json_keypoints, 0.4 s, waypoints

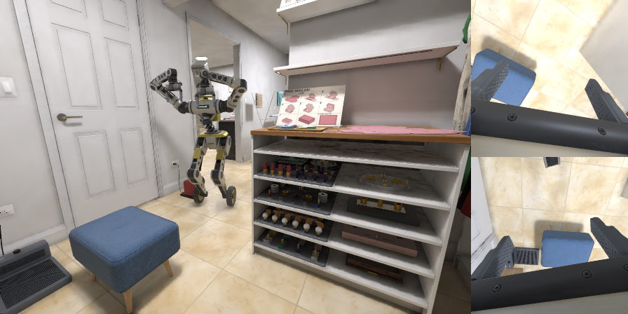R 300 -163 1064, 0 0 -100, 0 100 0, 110. L 436 162 1008, 0 0 -100, 0 100 0, 110. Base. Camera 1801 723 957, -94 -25 -22, -25 97 -2
{"right": {"points": [299.7, -162.7, 1183.7, 300.0, -227.5, 1063.7, 300.0, -97.5, 1063.8]}, "left": {"points": [436.1, 161.6, 1128.2, 436.0, 226.8, 1008.3, 436.1, 96.8, 1008.1]}, "base": [0.0, 0.0, 0.000]}

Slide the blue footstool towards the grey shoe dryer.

{"right": {"points": [300.9, -161.2, 1183.5, 301.0, -226.2, 1063.6, 301.0, -96.2, 1063.5]}, "left": {"points": [436.3, 163.5, 1128.2, 436.3, 228.4, 1008.2, 436.4, 98.4, 1008.2]}, "base": [4.1, -0.1, -0.027]}
